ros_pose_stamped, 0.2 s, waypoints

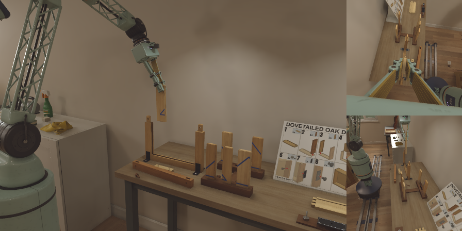R 682 -261 422, 1 -47 -88, -100 0 -1, 11. Base. Camera -594 -1089 673, 83 49 -26, 51 -86 0
pose: {position: {x: 0.6815, y: -0.2609, z: 0.4218}, orientation: {x: 0.684, y: -0.688, z: 0.174, w: 0.168}}
gripper: {position: 0.0110}
base: {forward: 0.0000, left: 0.0000, turn_left: 0.000}

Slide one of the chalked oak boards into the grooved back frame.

pose: {position: {x: 0.6801, y: -0.2328, z: 0.4208}, orientation: {x: 0.685, y: -0.691, z: 0.163, w: 0.164}}
gripper: {position: 0.0003}
